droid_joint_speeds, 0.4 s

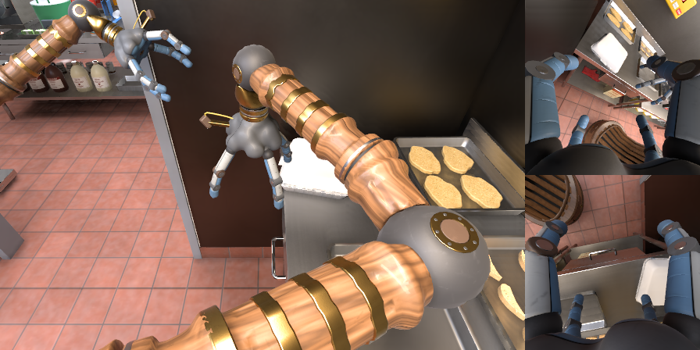R joints 24 86 -81 105 88 -94 90, 628 38 1101, 2 10 -99, 98 -18 1, 195, tips 0 -109 179, 110 0 179, 0 110 179, -110 0 179. L joints 83 71 -65 104 113 -73 140, 671 419 1233, 45 -71 -54, 29 -45 84, 160, tips 0 89 179, 89 0 179, 0 -90 179, -90 0 179. Torso joints 362. Camera 249 -398 1606, 51 54 -66, 71 -70 -2

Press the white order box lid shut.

done
